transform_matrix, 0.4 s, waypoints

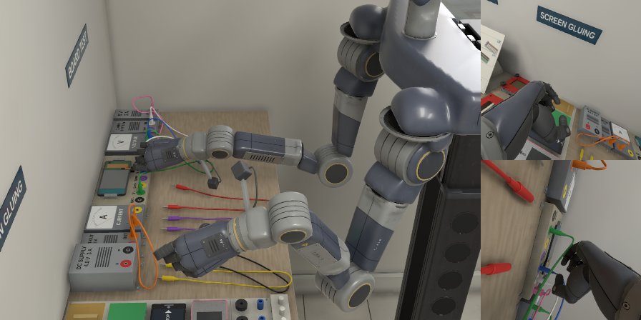R 625 -244 72, 52 -73 -44, 82 57 2, 10, tips 17 29 107, 17 65 108, 7 44 74, -10 40 66, -21 39 60. L 514 296 243, 50 -63 -59, -78 -62 0, 14, tips 17 -27 106, 17 -68 108, 6 -44 74, -10 -40 66, -21 -39 60. Base. Camera 430 1170 999, -3 -83 -55, -100 3 1
right matrix: -0.236 0.818 0.524 0.625 0.370 0.574 -0.730 -0.244 -0.899 0.021 -0.438 0.072; gripper: 0.010; thumb: 0.017 0.029 0.107; index: 0.017 0.065 0.108; middle: 0.007 0.044 0.074; ring: -0.010 0.040 0.066; little: -0.021 0.039 0.060
left matrix: 0.368 -0.785 0.498 0.514 -0.463 -0.620 -0.634 0.296 0.806 0.003 -0.591 0.243; gripper: 0.014; thumb: 0.017 -0.027 0.106; index: 0.017 -0.068 0.108; middle: 0.006 -0.044 0.074; ring: -0.010 -0.040 0.066; little: -0.021 -0.039 0.060
base: 0.000 0.000 0.000

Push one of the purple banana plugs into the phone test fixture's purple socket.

right matrix: -0.236 0.818 0.524 0.624 0.370 0.574 -0.730 -0.246 -0.898 0.022 -0.439 0.072; thumb: 0.016 0.028 0.106; index: 0.017 0.066 0.109; middle: 0.007 0.044 0.075
left matrix: 0.368 -0.785 0.498 0.514 -0.463 -0.620 -0.634 0.295 0.806 0.003 -0.591 0.243; gripper: 0.015; thumb: 0.016 -0.027 0.107; index: 0.018 -0.068 0.108
